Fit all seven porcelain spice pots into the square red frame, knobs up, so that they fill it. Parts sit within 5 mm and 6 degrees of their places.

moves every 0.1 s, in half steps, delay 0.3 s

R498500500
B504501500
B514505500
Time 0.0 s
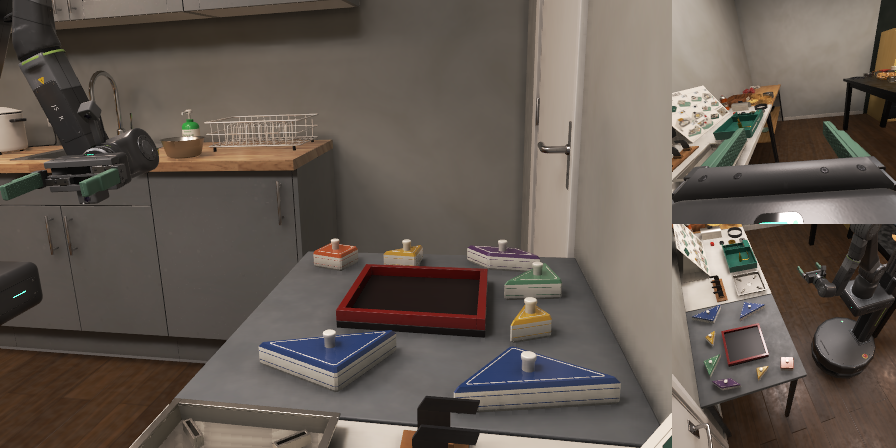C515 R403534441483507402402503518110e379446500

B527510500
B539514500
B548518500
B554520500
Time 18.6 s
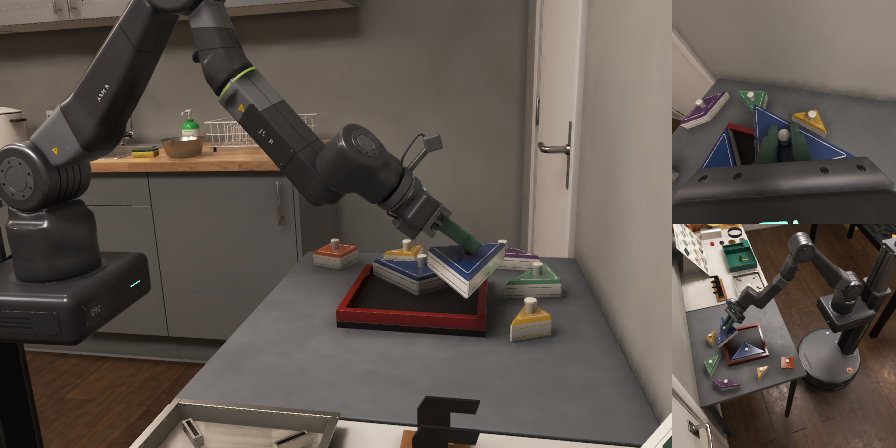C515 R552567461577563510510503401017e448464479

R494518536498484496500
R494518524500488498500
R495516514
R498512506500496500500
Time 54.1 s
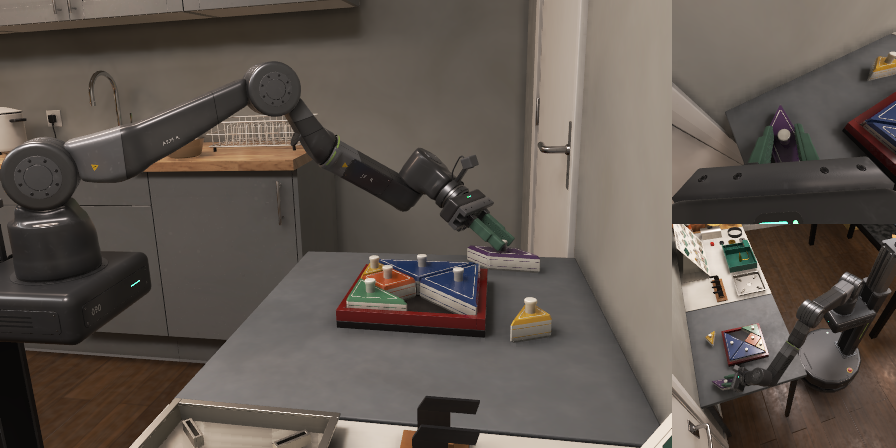C515 R582586522561557445433500426030e470506535

hold
R496496498
R493482490
R485462481500502500500
R472436464500500500500
R461422451500498500500
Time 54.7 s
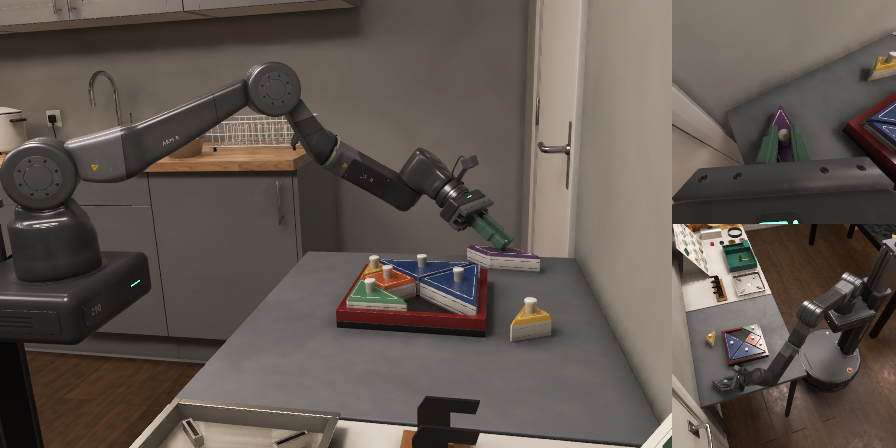C515 R582586522561557445433500426017e470506535

R452420437500496498500
R446432430500494498500
R444456428
R446478428500498502500
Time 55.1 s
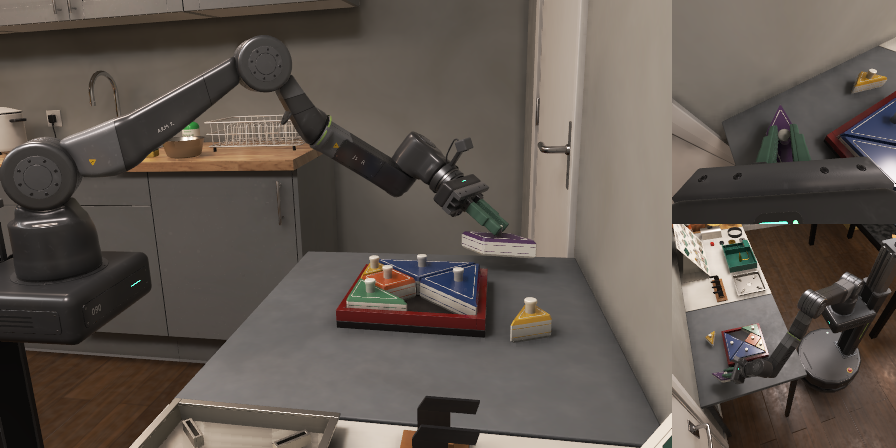C515 R577574515561557445433500426017e466492531

R447494426500498502500
R445496426500498500500
R445498426500498500500
R444498428500496500500
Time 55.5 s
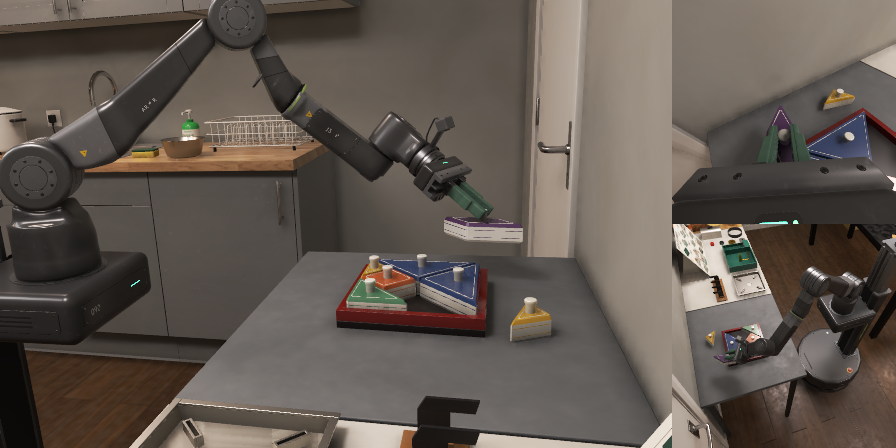C515 R567565502563557447435500424017e458475520

R444498428
R444498428500498500500
R446500430500498500500
R448504433500496500500
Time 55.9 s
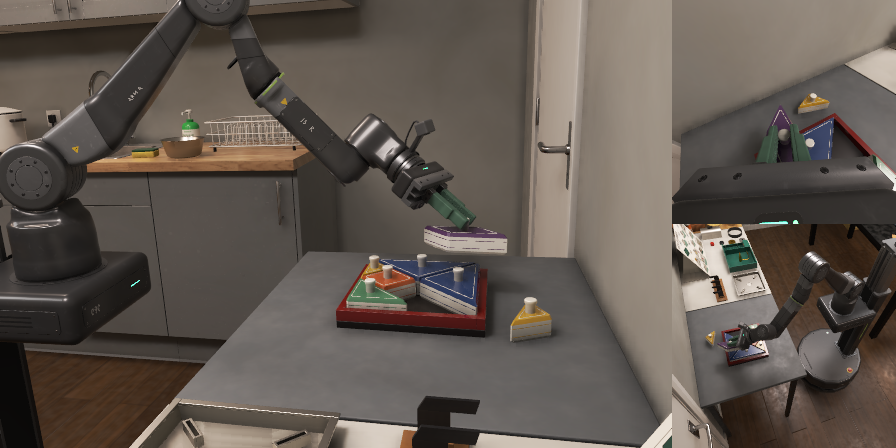C515 R555565486564557448437500422017e453466508

R456512439
R461520449
R470528464
R480530475
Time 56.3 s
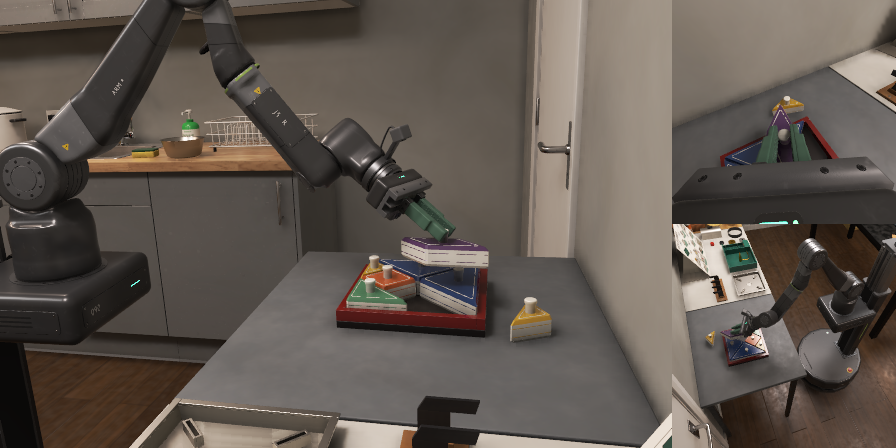C515 R544565471565557450439500421017e448460496

R489524485
R492516494
R496506498500498500500
R498500500
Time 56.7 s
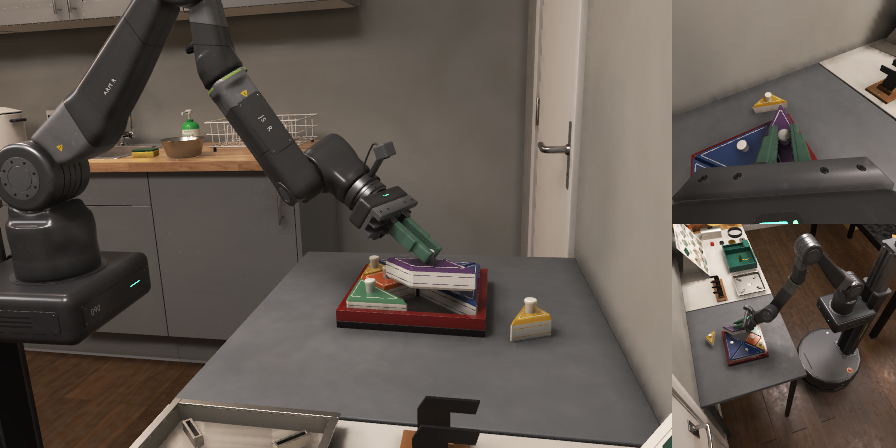C515 R536571461565557450439500420017e448461489

hold
hold
R498500502
R500504502
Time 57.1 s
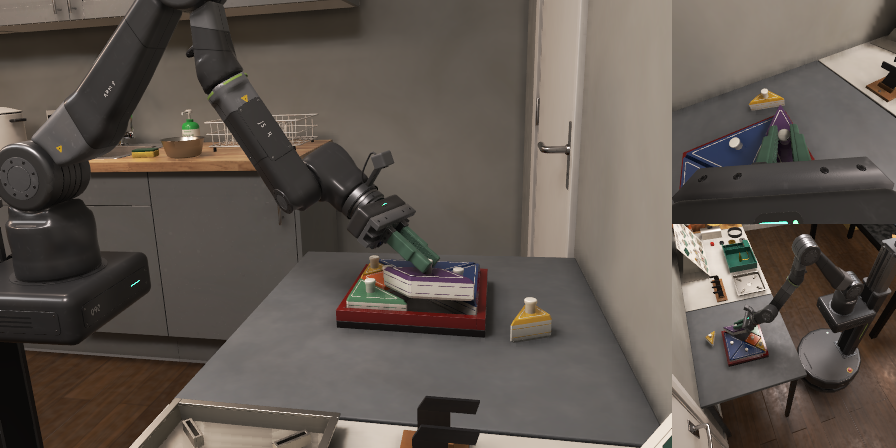C515 R535573459566557451440500420017e448462487

R500506502
R498508502
R498508500
R498508500
R498508500
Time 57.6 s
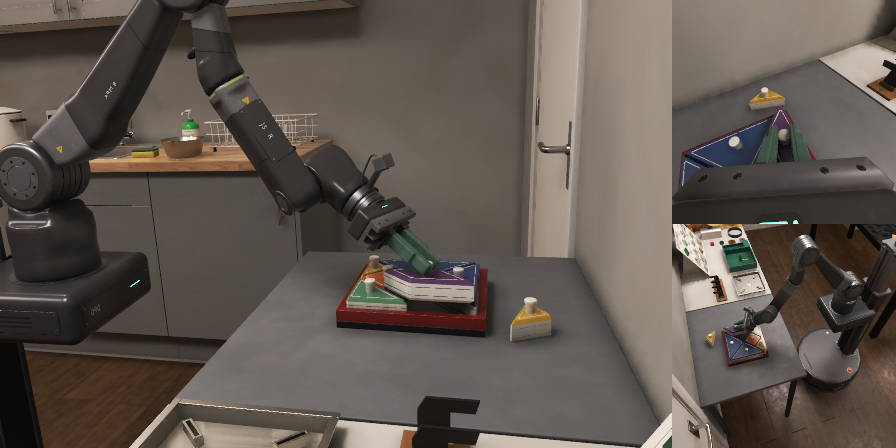C515 R536574460566557451440500420017e449463487

R498510502
R498510500
R498510500
R498508500
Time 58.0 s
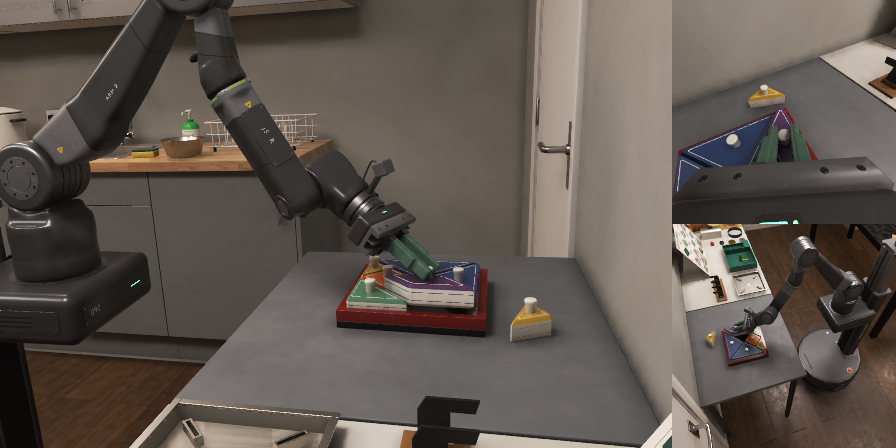C515 R536577460566557451440500420017e450465487

R498508500
R498508498
R498510498
R498510498
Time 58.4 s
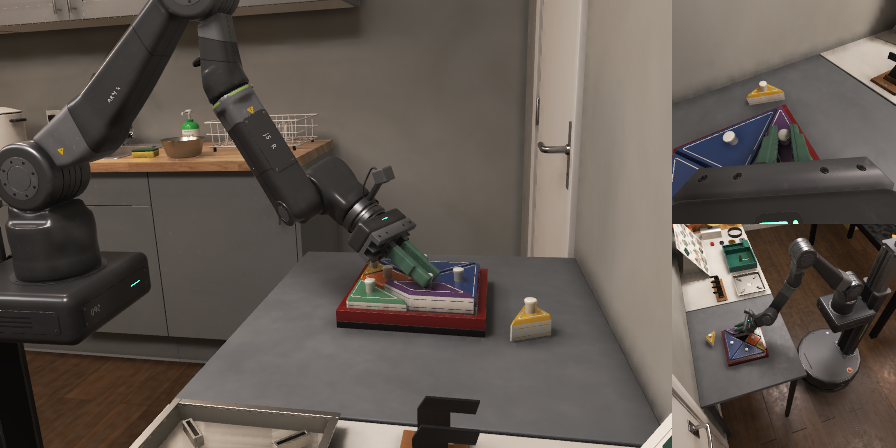C515 R536579460566557451440500420017e452466486

R498508498
R498508500500500500523
hold
R498498500
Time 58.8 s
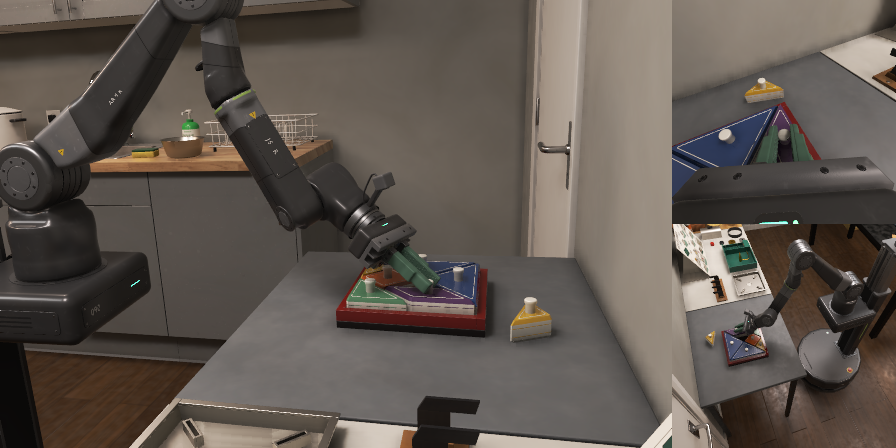C515 R536582459566557451440500420017e453468485

hold
hold
hold
hold
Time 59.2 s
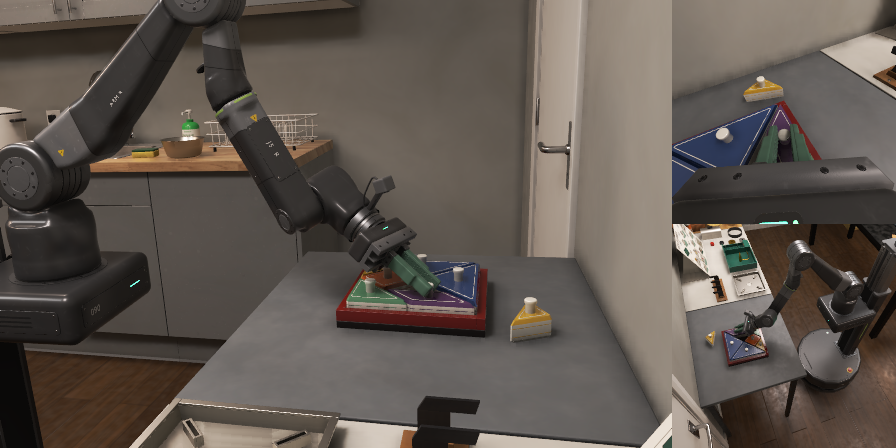C515 R536583459566557451440500420017e454469485

hold
R498496500
R500484500500502500500
R504468500500504500500
R516452497500506500500
R529446492500510500500
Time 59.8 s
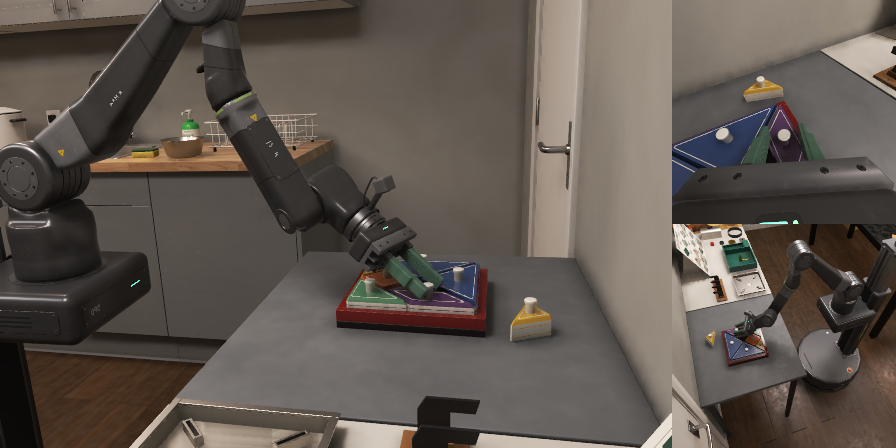C515 R536583459566557451440500420040e454469485

R545454487500516498500
R557470484500520498500
R563486484498524500500
R563494484498528500500
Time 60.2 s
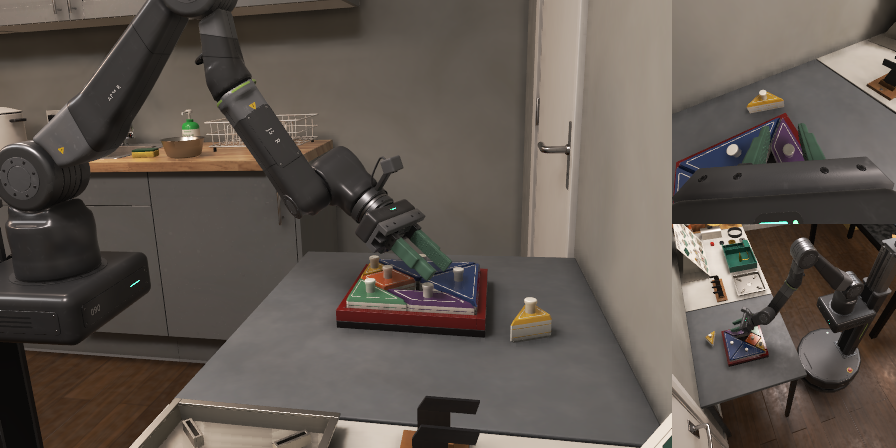C515 R539574458563557448436500423040e451465489

R561500484500528500500
R559504484500528500500
R553512485500526500500
R545522487500524500500
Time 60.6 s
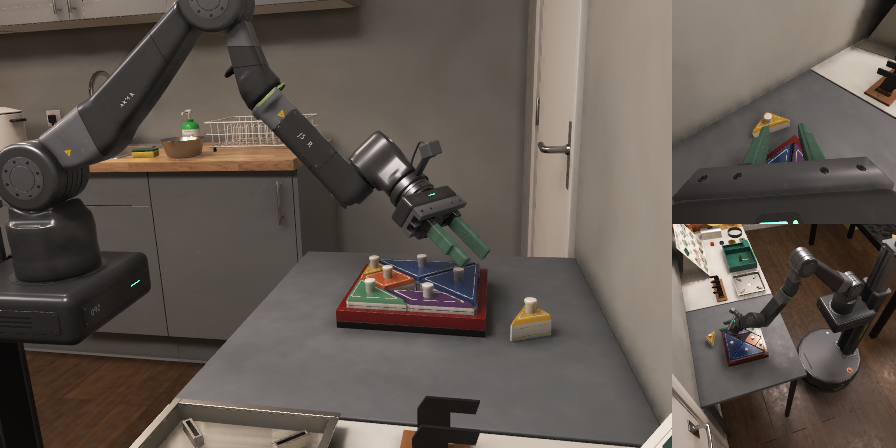C515 R553570454553557438424500435040e458472495

R533528490500518500500
R520530493498512500500
R510524495
R504516498
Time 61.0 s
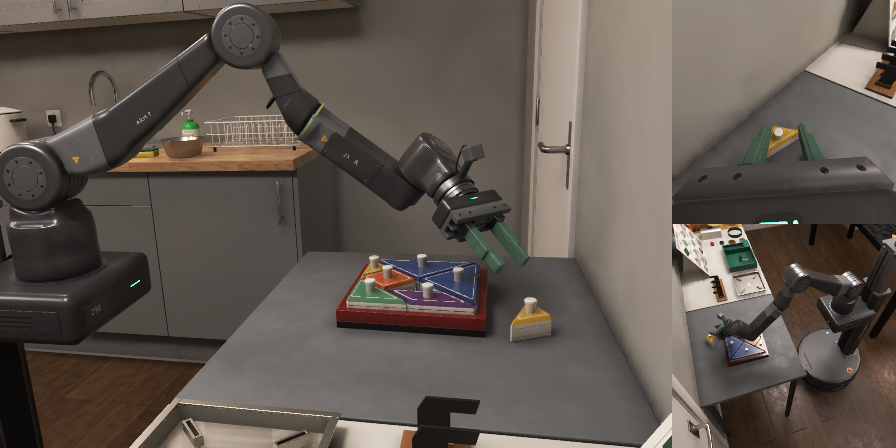C515 R564572451542558430414500449040e467487500

R500506498
hold
hold
hold
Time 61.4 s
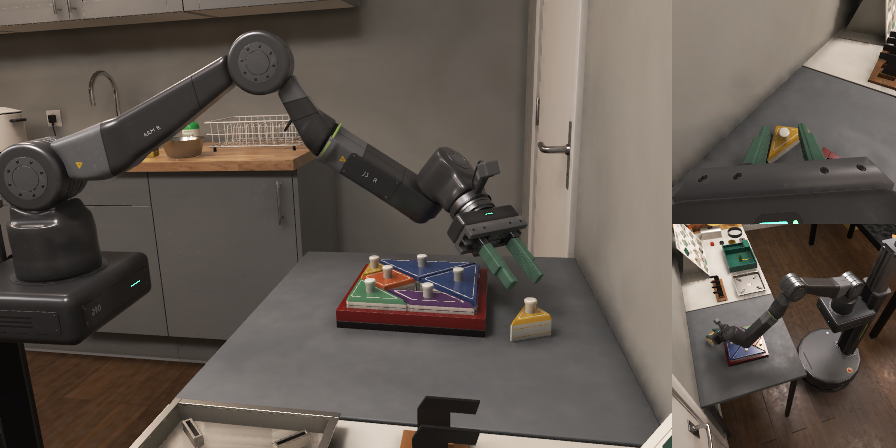C515 R568578450536558427410499456040e471495501

R500506496
R503512492
R505520488
R505522486
R505520486
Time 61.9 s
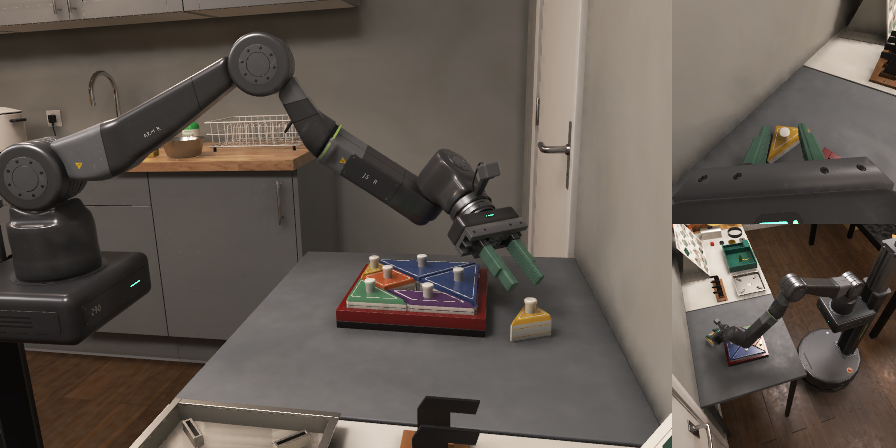C515 R568579450536557427410500456040e472496500

R503516488500500498490
R502510494
R500504496
hold
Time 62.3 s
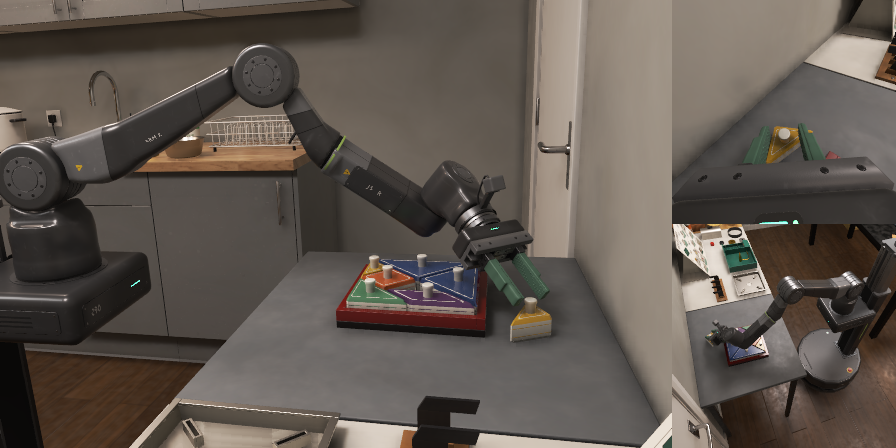C515 R570584447536557426410499456040e473501499

R498500500
R498500500500500500470
R498498500
hold
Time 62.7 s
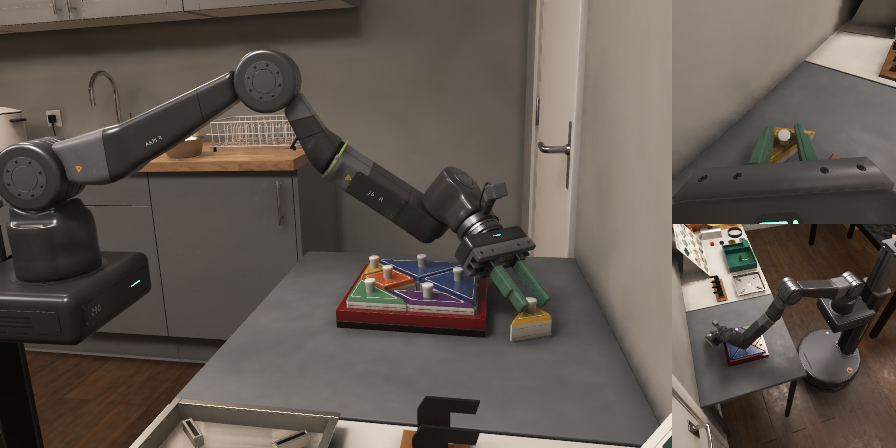C515 R571586446536557426410500456030e474502498

hold
R498496500
R496480502500496500500
R492462505500490500500
R485438509502482500500
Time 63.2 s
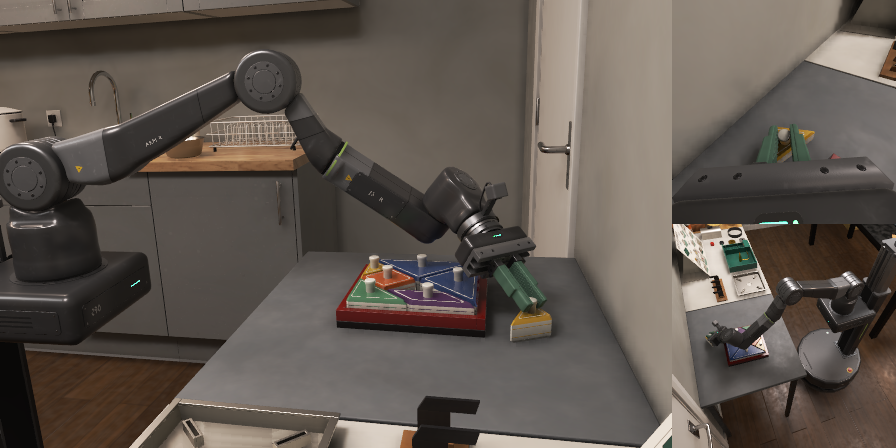C515 R571586446536557426410500456016e474502498

R481424511502476502500
R477422513502472504500
R475434516504468504500
R475456516506466506500
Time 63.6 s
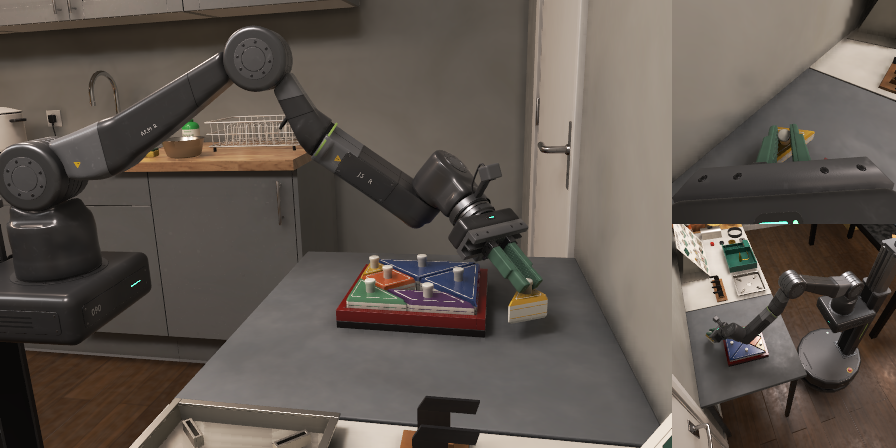C515 R569577447543558431415500447016e470493497

R475478516505466510500
R475494516505464510500
R475498518507464508500
R473500518508466506500
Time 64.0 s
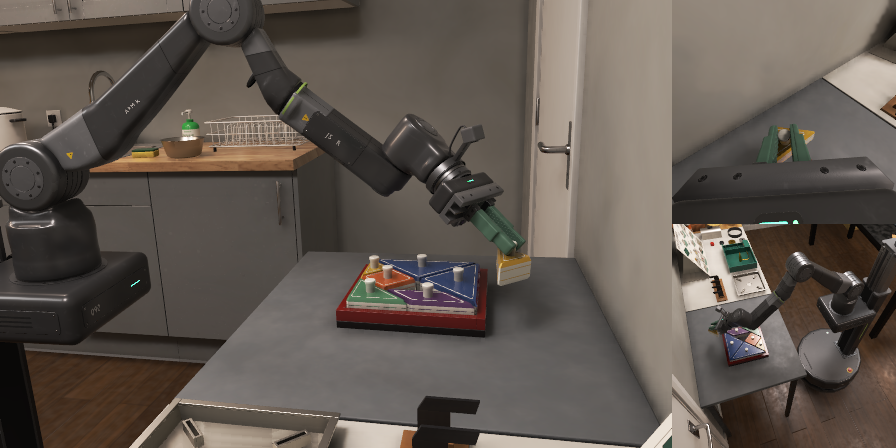C515 R564565451556562444430498428016e460475494

R473500520508466506500
R473498518506464506500
R473498518506464502500
R471500518506466500500
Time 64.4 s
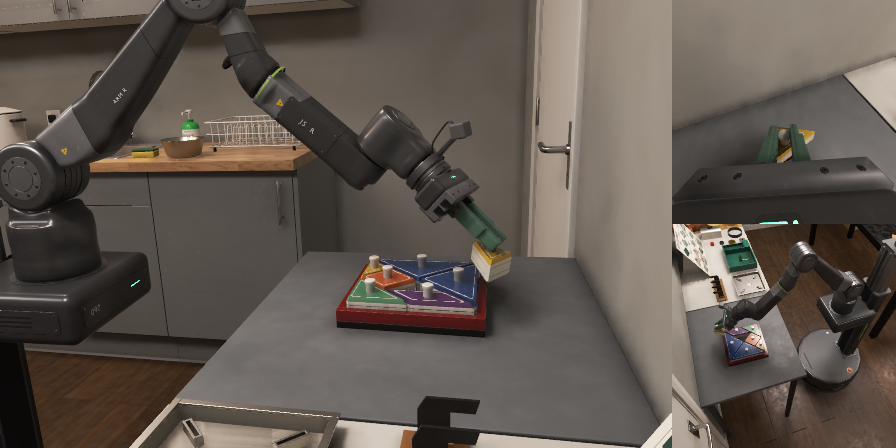C515 R559565455564568463452498413016e454468490

R471500518506466500500
R471500518504464498500
R473500520504464496500
R473498518502466494500
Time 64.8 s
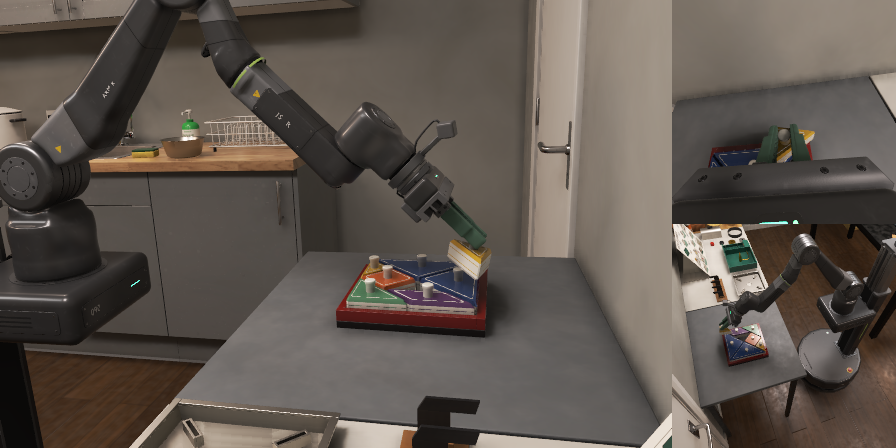C515 R553565459569570484476502403016e448463486

R473498518502464494500
R471498518503464492500
R471500518503464492500
R473498520501466490500
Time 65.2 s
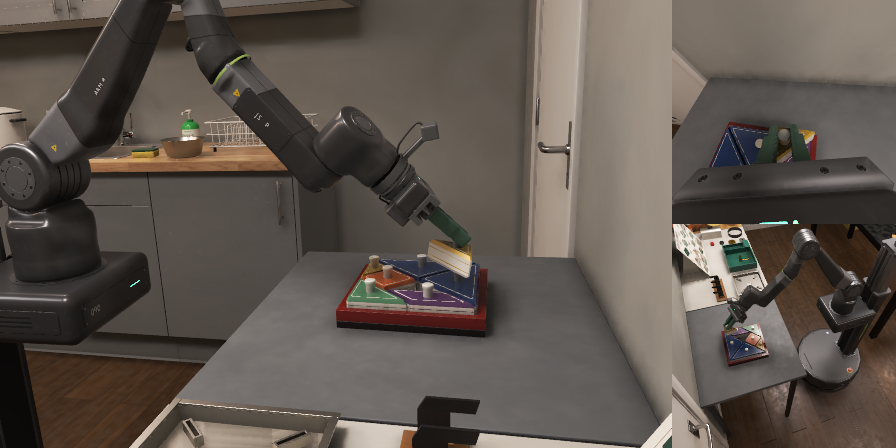C515 R548565463573568505503504400016e445460482

R473498520501466490500
R473498520501464490500
R473500518501464490500
R473500518501468490500
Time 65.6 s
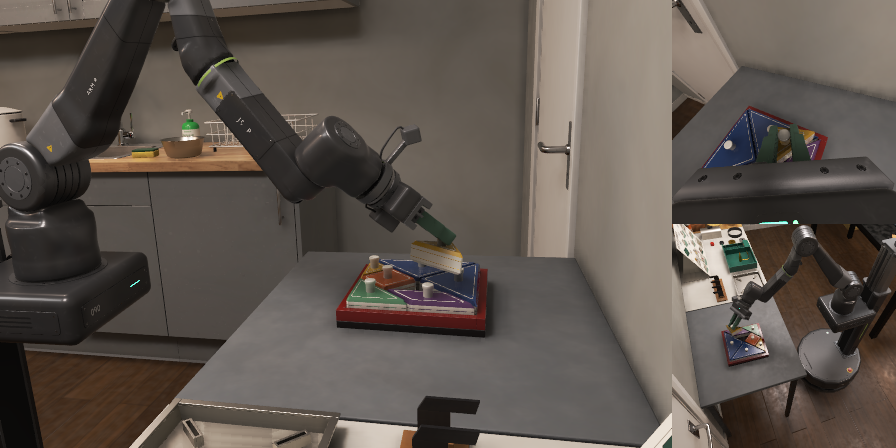C515 R542564467573563525529504404016e443460476

R473502516501470492500
R475512516498472496500
R479522513500478498500
R485528511500482500500
